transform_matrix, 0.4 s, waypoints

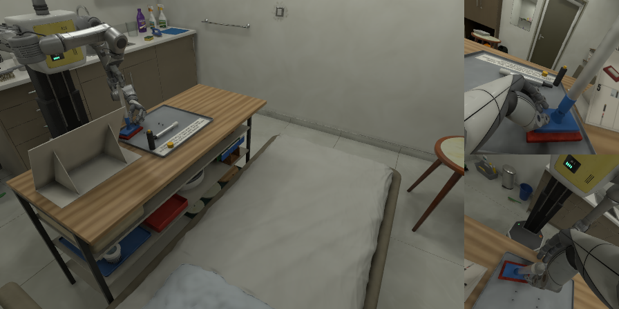R 546 -15 1105, 25 -4 -97, -96 14 -26, 36, tips 14 25 134, 25 76 136, 6 77 136, -11 78 131. L 542 27 871, 25 -78 -57, -95 -30 -1, 9, tips 16 -38 134, 26 -63 135, 8 -62 134, -11 -43 71. Base. Camera 1726 -875 1630, -41 70 -58, 86 51 0
right matrix: -0.149 -0.956 0.253 0.546 -0.989 0.142 -0.042 -0.015 0.004 -0.257 -0.966 1.105; gripper: 0.036; thumb: 0.014 0.025 0.134; index: 0.025 0.076 0.136; middle: 0.006 0.077 0.136; ring: -0.011 0.078 0.131
left matrix: 0.158 -0.954 0.254 0.542 -0.544 -0.299 -0.784 0.027 0.824 -0.014 -0.566 0.871; gripper: 0.009; thumb: 0.016 -0.038 0.134; index: 0.026 -0.063 0.135; middle: 0.008 -0.062 0.134; ring: -0.011 -0.043 0.071
base: 0.000 0.000 0.000

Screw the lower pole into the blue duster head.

right matrix: -0.153 -0.955 0.254 0.548 -0.988 0.147 -0.042 -0.015 0.002 -0.257 -0.966 1.102; thumb: 0.015 0.025 0.134; middle: 0.006 0.077 0.135
left matrix: 0.173 -0.954 0.246 0.541 -0.543 -0.301 -0.784 0.028 0.822 0.002 -0.570 0.861; gripper: 0.012; middle: 0.005 -0.068 0.138
